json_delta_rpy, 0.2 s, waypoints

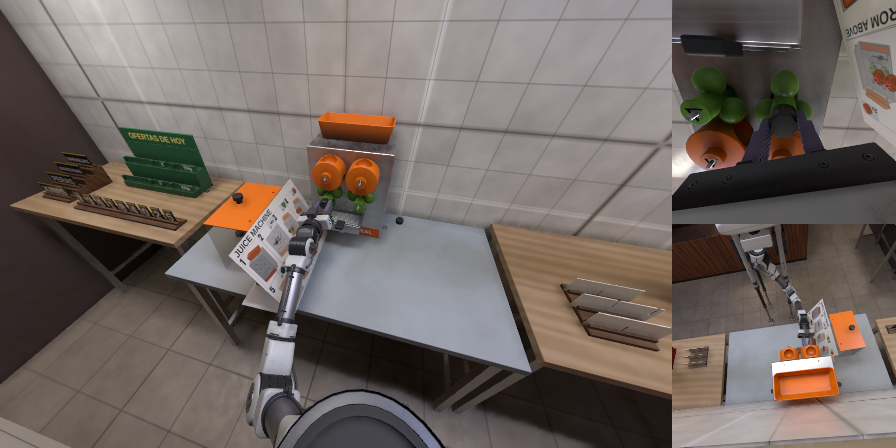R 898 228 229, 100 -2 2, 3 96 -27, 35. Base. Camera 252 21 716, 74 19 -65, 24 -97 0

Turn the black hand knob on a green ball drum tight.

{"arm": {"position": {"x": 0.0, "y": 0.0, "z": -1.0}, "rotation": {"roll": 29.1, "pitch": -1.0, "yaw": 0.3}, "grip": 0.23}, "base": {"forward": 0.0, "left": -0.5, "turn_left": 0.0}}
